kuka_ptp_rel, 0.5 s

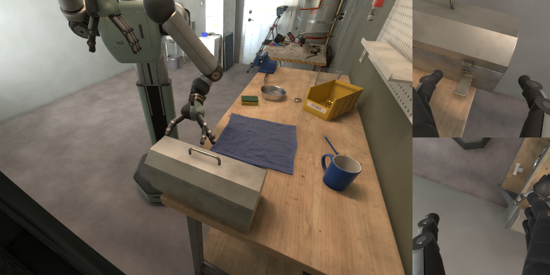R joints 145 -6 -116 79 -70 60 83, 481 71 383, 0 0 -100, 0 100 0, 126, tips 0 -75 145, 23 74 147, 0 74 147, -23 74 147. L joints 108 -5 140 116 82 -55 -136, 611 295 107, 86 -23 -45, -24 -97 5, 115, tips 0 67 145, 23 -102 129, 0 -66 147, -23 -102 129. Torso joints 790. Camera 1146 382 527, -78 -1 -62, -1 100 -1

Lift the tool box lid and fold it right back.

L: PTP_REL {A1 1.07, A2 -3.35, A3 0.73, A4 -2.17, A5 -8.11, A6 -1.17, A7 10.24}
L: GRIP(101.3)
L: SET_thumb({thumb_x 0.0, thumb_y -8.6, thumb_z 0.1})
L: SET_middle({middle_x 0.0, middle_y 8.3, middle_z 0.1})
